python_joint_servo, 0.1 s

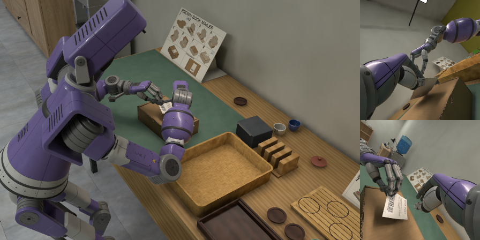R joints 75 7 -54 97 56 -50 -9, 480 211 979, 14 48 -87, 25 83 50, 12, tips 15 33 125, 21 60 126, 4 61 125, -12 61 121. L joints -8 31 26 126 120 -34 -77, 402 246 946, 68 -46 -57, -48 32 -82, 0, tips 16 -42 124, 21 -53 125, 5 -53 125, -12 -50 121. Torso joints 421. Base. Camera 69 -1093 1894, 25 76 -60, 96 -28 4
right.servo_j([1.305, 0.125, -0.949, 1.694, 0.979, -0.871, -0.160])
right.gripper.move(0.012)
right.move_thumb(0.015, 0.033, 0.125)
right.move_index(0.021, 0.060, 0.126)
right.move_middle(0.004, 0.061, 0.125)
right.move_ring(-0.012, 0.061, 0.121)
left.servo_j([-0.132, 0.534, 0.445, 2.199, 2.090, -0.601, -1.352])
left.gripper.move(0.000)
left.move_thumb(0.016, -0.042, 0.124)
left.move_index(0.021, -0.053, 0.125)
left.move_middle(0.005, -0.053, 0.125)
left.move_ring(-0.012, -0.050, 0.121)
torso.move(0.421)
base.move(0.000, 0.000, 0.000)

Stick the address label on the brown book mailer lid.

right.servo_j([1.299, 0.038, -0.984, 1.583, 0.934, -0.816, -0.182])
right.move_index(0.021, 0.060, 0.125)
left.servo_j([-0.104, 0.468, 0.427, 2.145, 2.108, -0.659, -1.439])
left.move_thumb(0.017, -0.052, 0.120)
left.move_index(0.020, -0.044, 0.121)
left.move_middle(0.005, -0.051, 0.124)
left.move_ring(-0.012, -0.049, 0.121)
